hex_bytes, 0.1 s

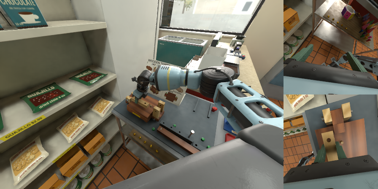R -27 477 479, -22 97 14, 58 1 81, 31. L -240 643 -11, 42 67 61, 90 -20 -39, 110. Base. Head -17 41. Camera 1421, 0 66 75, 100 0 0

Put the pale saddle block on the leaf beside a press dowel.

7B488B7F9800800800FFF800800800800800800000800800800800800
